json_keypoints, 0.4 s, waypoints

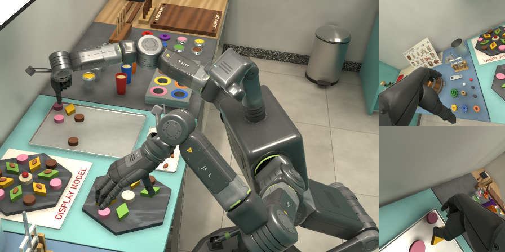R 669 -508 61, -1 1 -100, 3 -100 -1, 29, tips 15 16 125, 15 78 126, 7 43 74, -10 40 66, -22 39 59. L 546 287 299, 0 0 -100, -100 0 0, 96, tips 15 12 123, 21 -106 124, 4 -106 125, -13 -107 122, -28 -104 102. Base. Camera 687 1130 1139, -25 -76 -60, -96 26 7
{"right": {"points": [669.5, -508.7, 181.4, 667.8, -483.6, 61.5, 669.2, -532.6, 61.2], "thumb": [14.7, 16.5, 124.7], "index": [14.8, 77.7, 125.9], "middle": [6.6, 43.3, 74.4], "ring": [-9.8, 39.9, 65.8], "little": [-21.7, 39.4, 59.1]}, "left": {"points": [546.7, 287.4, 419.4, 488.4, 287.4, 299.6, 604.4, 287.5, 299.3], "thumb": [15.1, 12.0, 123.1], "index": [21.1, -105.7, 124.2], "middle": [4.0, -106.2, 125.3], "ring": [-12.5, -106.9, 121.5], "little": [-28.1, -104.4, 102.2]}, "base": [0.0, 0.0, 0.000]}

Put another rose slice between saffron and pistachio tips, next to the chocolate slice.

{"right": {"points": [673.5, -515.0, 172.0, 673.5, -490.1, 52.1, 673.3, -539.0, 51.9], "thumb": [14.8, 15.9, 124.7], "index": [14.8, 77.4, 125.9], "middle": [6.7, 43.3, 74.1], "ring": [-9.9, 40.4, 65.7], "little": [-21.5, 39.4, 59.2]}, "left": {"points": [546.3, 287.4, 419.9, 488.1, 287.3, 300.0, 604.1, 287.4, 299.9]}}
